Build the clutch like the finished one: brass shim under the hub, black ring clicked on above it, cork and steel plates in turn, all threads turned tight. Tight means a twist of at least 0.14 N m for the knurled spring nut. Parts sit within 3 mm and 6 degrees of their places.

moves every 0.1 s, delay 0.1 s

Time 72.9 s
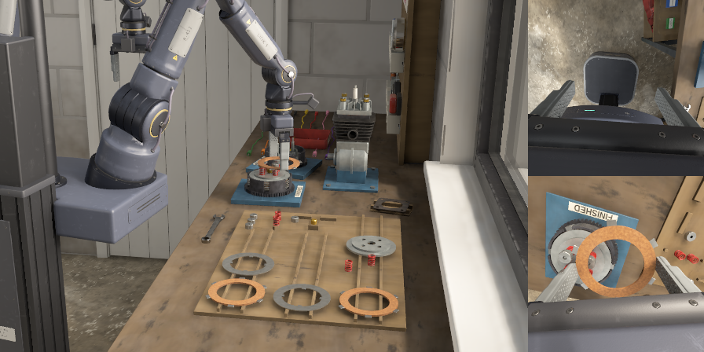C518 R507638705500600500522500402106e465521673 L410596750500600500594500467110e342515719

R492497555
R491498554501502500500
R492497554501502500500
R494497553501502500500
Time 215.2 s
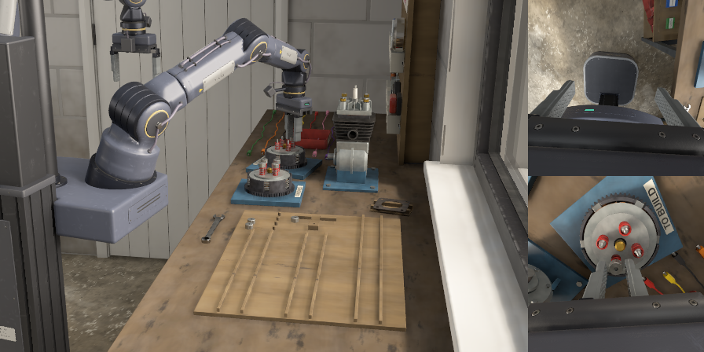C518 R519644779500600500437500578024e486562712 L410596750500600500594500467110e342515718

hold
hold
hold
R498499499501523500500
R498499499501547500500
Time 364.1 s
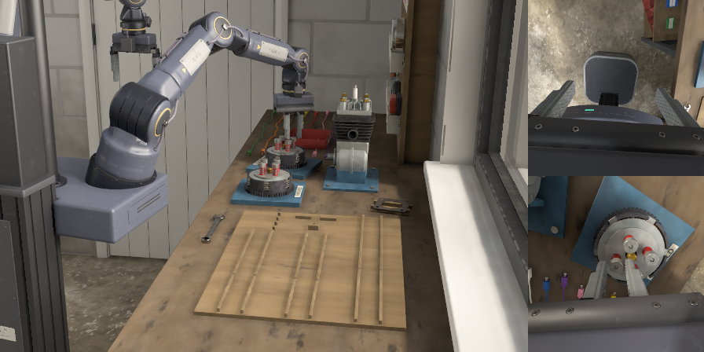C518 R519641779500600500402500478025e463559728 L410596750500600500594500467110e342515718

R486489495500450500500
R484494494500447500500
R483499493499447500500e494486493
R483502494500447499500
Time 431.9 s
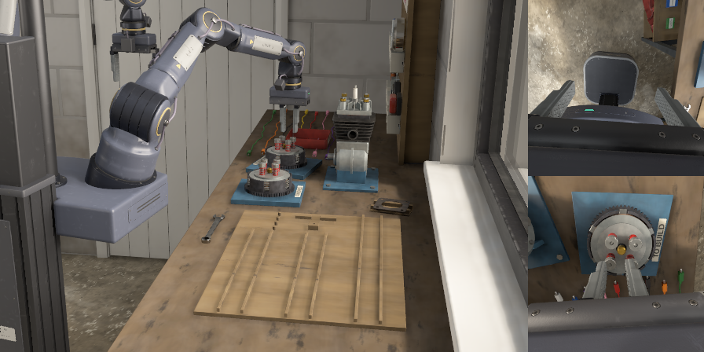C518 R515637778500600500402500518025e457558730 L410596750500600500594500467110e342515718

R480506493500451500500
R484512494500456500500
R491513496500473500500
R496511498
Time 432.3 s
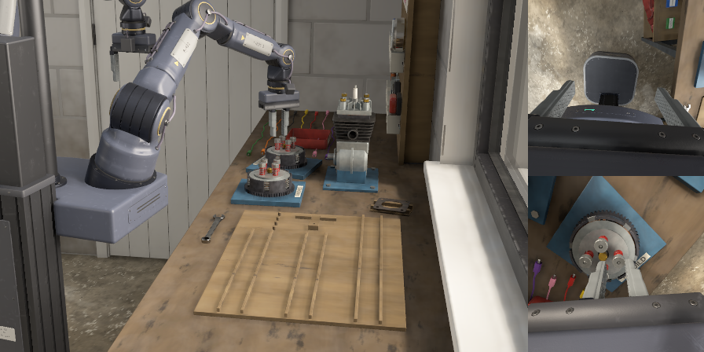C518 R508641775500600500412500453025e453551727 L410596750500600500594500467110e342515718

R499509498
R499508499
R499505499
hold
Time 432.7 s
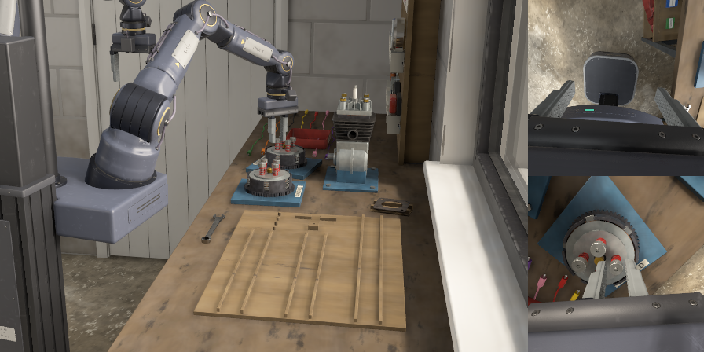C518 R507645775500600500413500451025e454552728 L410596750500600500594500467110e342515718

hold
hold
R499499500500500499475
hold
R499499499
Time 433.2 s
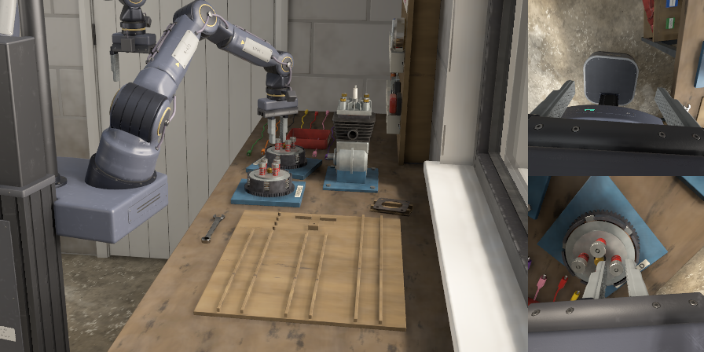C518 R507645775500600500413500451024e454552728 L410596750500600500594500467110e342515718

hold
hold
hold
R500498499500510500500
R500498499500528500500
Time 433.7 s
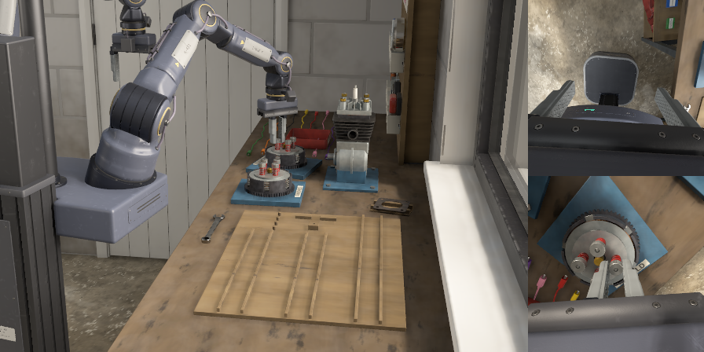C518 R507645775500600500412501452018e453552728 L410596750500600500594500467110e342515718

R500499499500541500500
R500499499500547500500
R499499499500543500500
R499499500500535499500
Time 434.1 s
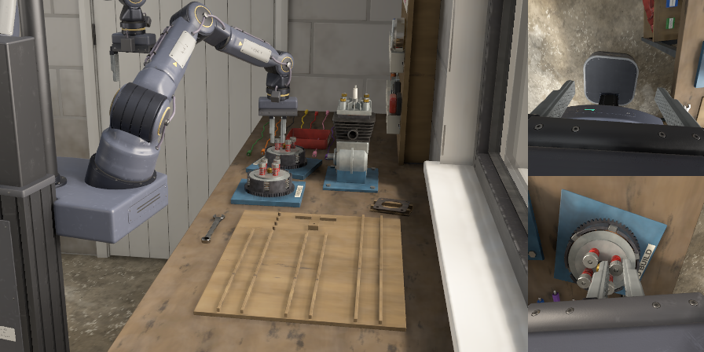C518 R507645775500600500400500508019e451554730 L410596750500600500594500467110e342515718

R499499499500531499500
R499499499500529500500
R499499499500523500500
R500499500500512500500
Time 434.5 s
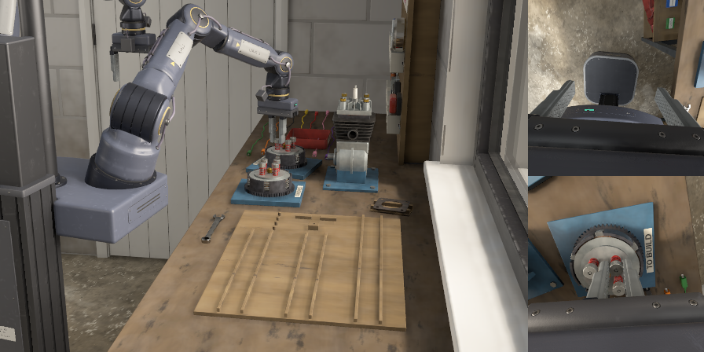C518 R507645775500600500413500550018e449556732 L410596750500600500594500467110e342515718

hold
hold
R499499499500500499510
R499499499500500499507
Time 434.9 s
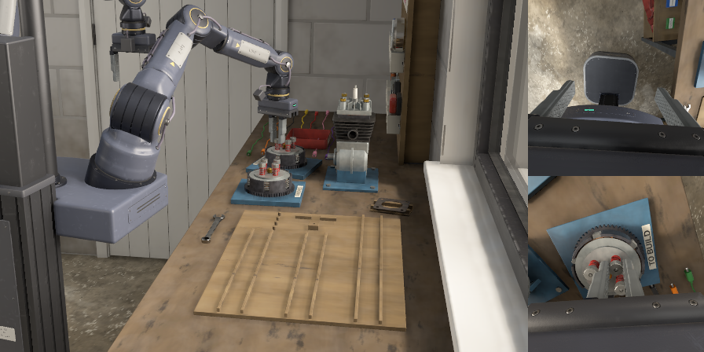C518 R507645775500600500417500555018e449556732 L410596750500600500594500467110e342515718

R500499499500500500500
hold
R499497499
R498490500
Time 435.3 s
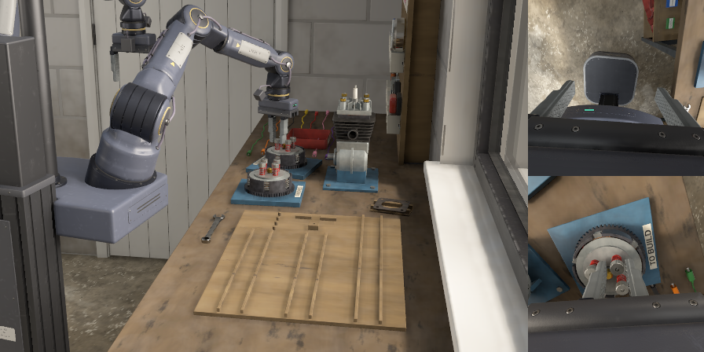C518 R508645775500600500417500555025e449556732 L410596750500600500594500467110e342515718

R499483499500496500500
R504481497500479500500e503493495
R509484495500461500500
R512492493500451500500
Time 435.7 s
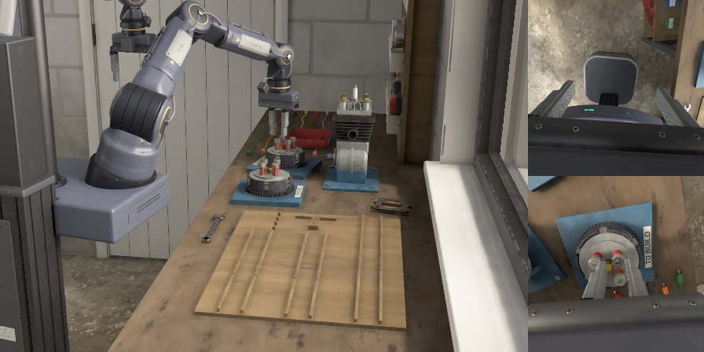C518 R509639774500600500407500537025e449554731 L410596750500600500594500467110e342515718

R514498492500449500500
R513505492500451500500
R509510494500455500500
R505511497500472500500
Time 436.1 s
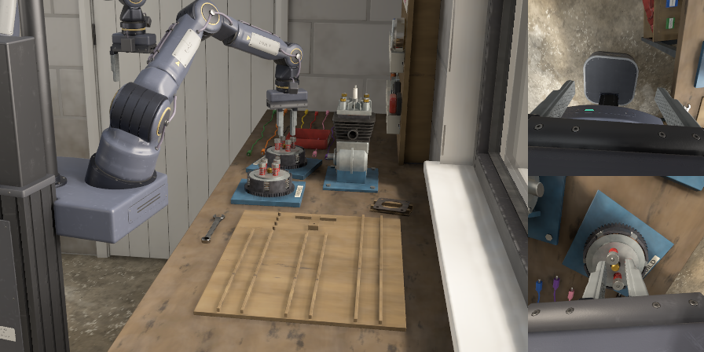C518 R514639771500600500406500466025e456552727 L410596750500600500594500467110e342515718

R501510499500489500500
R499509499
R498508499
R499504499
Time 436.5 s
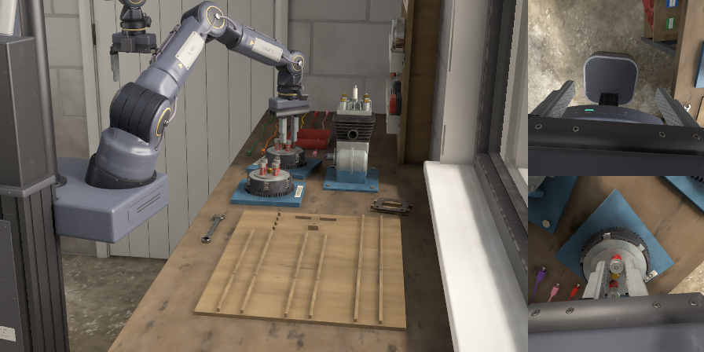C518 R515644771500600500413500450025e459553727 L410596750500600500594500467110e342515718

R499501500
hold
hold
R499499499500500500475
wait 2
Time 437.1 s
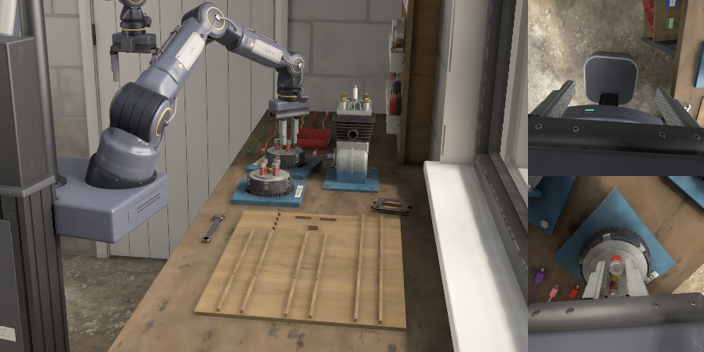C518 R515645771500600500413500451025e459554727 L410596750500600500594500467110e342515718

hold
hold
hold
R499499500501503500500
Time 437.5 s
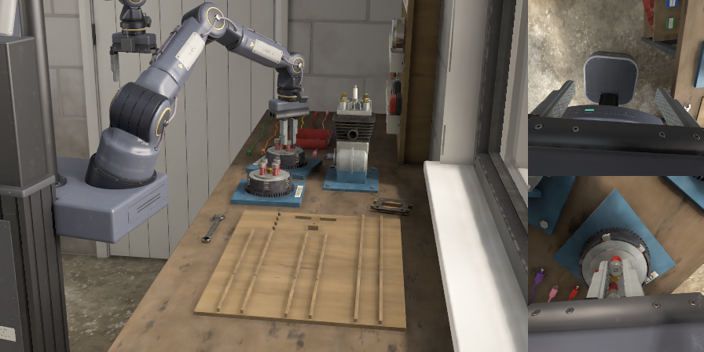C518 R515645771500600499413500451018e459554727 L410596750500600500594500467110e342515718

R499499500501519500500
R499499499500536499500
R499499499500544499500
R499499499500546500500e491508509
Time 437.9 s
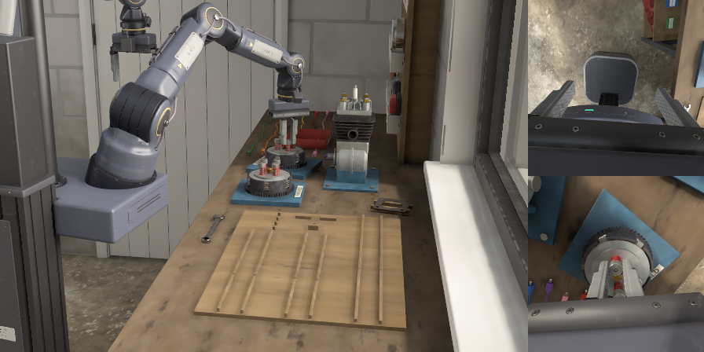C518 R515645771500600500403500474018e458554728 L410596750500600500594500467110e342515718

R499499499500540500500
R499499500500533500500
R500499499500530500500
R499499499500526500500
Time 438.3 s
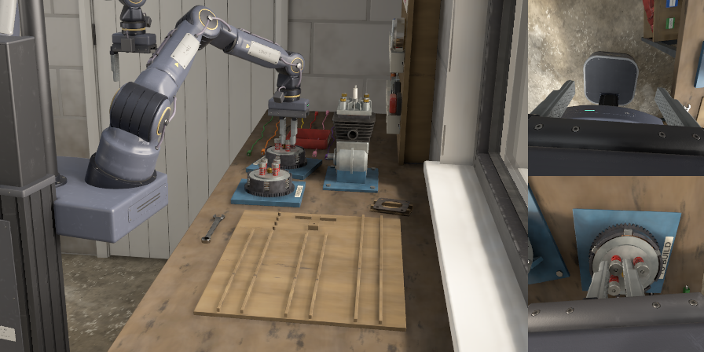C518 R515645771500600500405500532018e455557731 L410596750500600500594500467110e342515719

R499499499500517499500
R499499499500507499500
hold
hold
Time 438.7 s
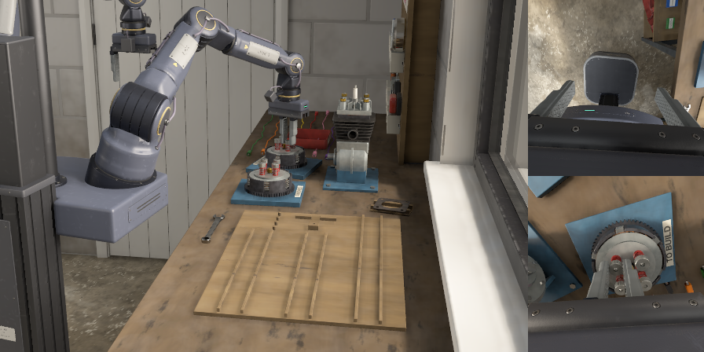C518 R515645771500600500416500555018e453557731 L410596750500600500594500467110e342515719

R499499499500500500510
R499499499500500500507
hold
hold
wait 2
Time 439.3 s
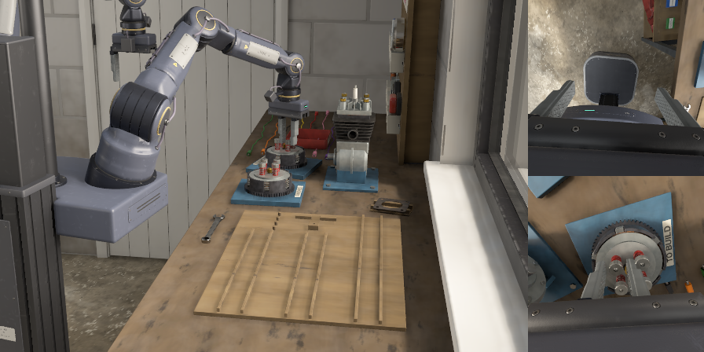C518 R515645771500600500416500555025e453557731 L410596750500600500594500467110e342515719

R500497499
R500490499
R499483501500497500500
R496480507500479500500
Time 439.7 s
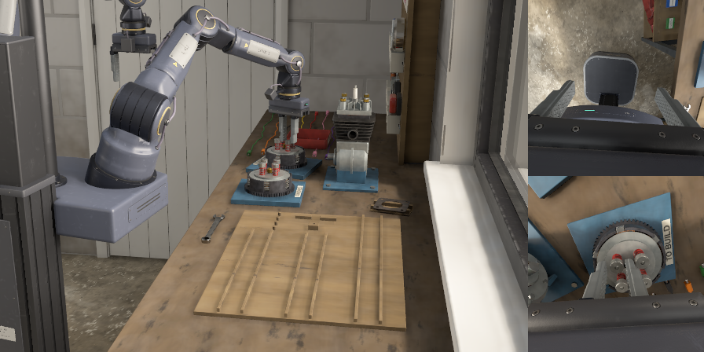C518 R515642771500600500416500554025e453557731 L410596750500600500594500467110e342515719

R493482514500459500500
R492489519500449500500
R492498520500449500500
R493507518500451500500e506512504
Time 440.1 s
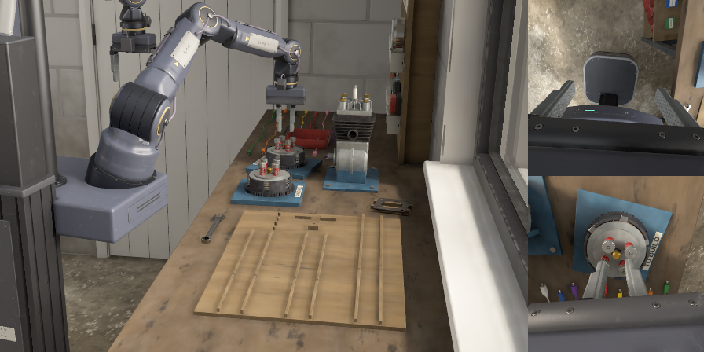C518 R513637778500600500400500500025e455555729 L410596750500600500594500467110e342515719

R494512514500456500500e505514505
R496513507500473500500
R498511501
R499509499
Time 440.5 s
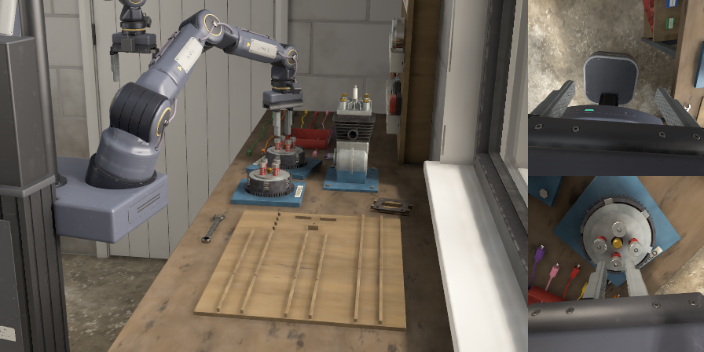C518 R511642783500600500413500450025e457559731 L410596750500600500594500467110e342515718

R499508499
R499505499500500500500
hold
hold
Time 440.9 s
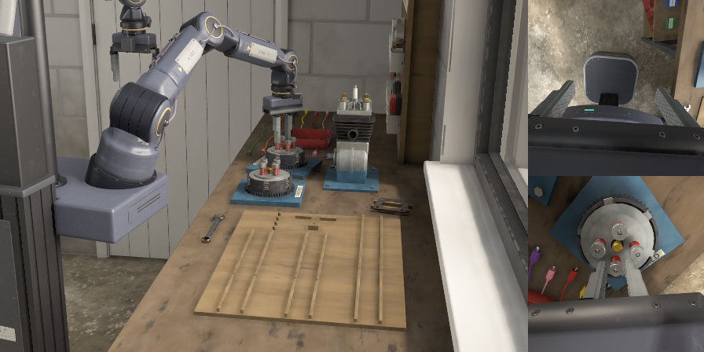C518 R511645783500600500413500450025e457561731 L410596750500600500594500467110e342515718

hold
R499498500500500500475
hold
R499499499
hold
